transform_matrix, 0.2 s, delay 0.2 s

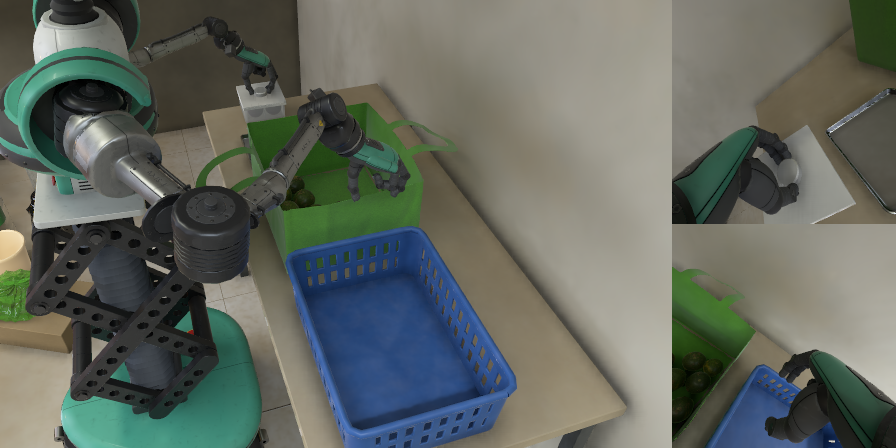R 487 -221 272, -1 -1 -100, 100 -1 -1, 58, tips 15 10 125, 24 83 125, 6 83 126, -10 41 66, -21 39 60. L 413 526 107, -1 -1 -100, -100 -2 1, 33, tips 15 -23 124, 24 -71 125, 6 -71 125, -10 -43 56, -22 -41 51. Base. Camera 146 -1065 990, 22 72 -66, 95 -30 0
right matrix: 0.012 1.000 -0.006 0.487 1.000 -0.012 -0.007 -0.221 -0.007 -0.006 -1.000 0.272; gripper: 0.058; thumb: 0.015 0.010 0.125; index: 0.024 0.083 0.125; middle: 0.006 0.083 0.126; ring: -0.010 0.041 0.066; little: -0.021 0.039 0.060
left matrix: 0.021 -1.000 -0.011 0.413 -1.000 -0.021 -0.006 0.526 0.006 0.011 -1.000 0.107; gripper: 0.033; thumb: 0.015 -0.023 0.124; index: 0.024 -0.071 0.125; middle: 0.006 -0.071 0.125; ring: -0.010 -0.043 0.056; little: -0.022 -0.041 0.051
base: 0.000 0.000 0.000

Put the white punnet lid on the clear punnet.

right matrix: 0.012 1.000 -0.005 0.487 1.000 -0.012 -0.007 -0.221 -0.007 -0.005 -1.000 0.272; index: 0.024 0.082 0.125; middle: 0.006 0.084 0.126
left matrix: 0.021 -1.000 -0.011 0.430 -1.000 -0.021 -0.007 0.469 0.006 0.011 -1.000 0.188; gripper: 0.018; thumb: 0.016 -0.043 0.119; index: 0.023 -0.060 0.123; middle: 0.006 -0.062 0.122; little: -0.021 -0.041 0.051
